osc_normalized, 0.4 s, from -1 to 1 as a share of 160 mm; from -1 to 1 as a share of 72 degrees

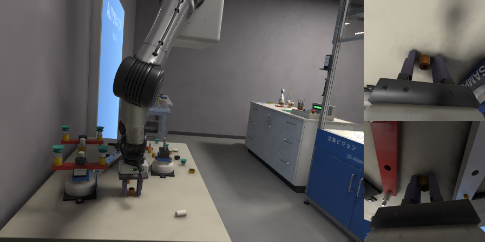R 207 -120 15, 0 0 -100, 98 -17 0, 19. L 168 185 17, 0 0 -100, 98 17 0, 37. Base. Camera 134 1086 439, -13 -98 -18, -99 11 10

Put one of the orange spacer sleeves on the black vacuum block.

[0.001, 0.003, -0.003, 0.000, 0.000, 0.000, 0.29, 0.004, 0.000, -0.013, -0.005, 0.005, 0.000, 1.00, 0.000, 0.000, 0.000]
